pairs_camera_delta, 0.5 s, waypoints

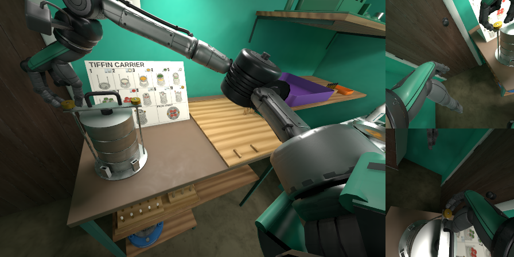R -306 -67 336, -11 78 62, -99 -5 -12, 29, tips 14 25 124, 24 69 126, 7 69 126, -9 40 65, -21 39 59. L -428 41 131, -11 78 62, 56 56 -60, 96, tips 15 12 123, 21 -106 124, 4 -106 125, -13 -107 122, -28 -104 102. Base. Head -35 29. Camera 443, 11 -77 -62

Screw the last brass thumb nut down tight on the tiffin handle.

R: position x=-1 y=+0 z=+1 rotation rx=-0.6 ry=+3.7 rz=+3.0 grip=-9 thumb thumb_x=+1 thumb_y=+5 thumb_z=+0 index index_x=+0 index_y=-3 index_z=-1 middle middle_x=-1 middle_y=-3 middle_z=+0 ring ring_x=+0 ring_y=+1 ring_z=+2 little little_x=+0 little_y=+0 little_z=+0 | L: position x=+0 y=+0 z=+0 | base forward=+0 left=+0 turn_left=+0.0 | head pan=+0.1 tilt=+0.0
